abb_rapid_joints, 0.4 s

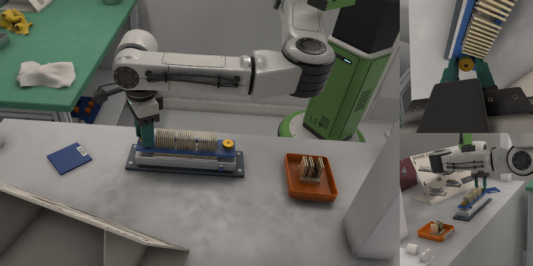R joints -57 83 90 91 -83 -90 150, 822 81 81, 0 0 -100, 8 100 0, 33. Torso joints 377. Base. Camera 1037 653 608, -42 -64 -65, -85 52 4
MoveAbsJ [-56.6,83.5,90.1,90.5,-83.3,-90.0,150.4], vmax, fine, tool0;
g_MoveTo 33.0;
Set_torso [377.4];
Set_base [0.0,0.0,0.0];

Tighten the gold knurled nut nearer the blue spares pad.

MoveAbsJ [-56.6,82.9,87.5,90.8,-82.8,-92.6,150.5], vmax, fine, tool0;
g_MoveTo 40.0;
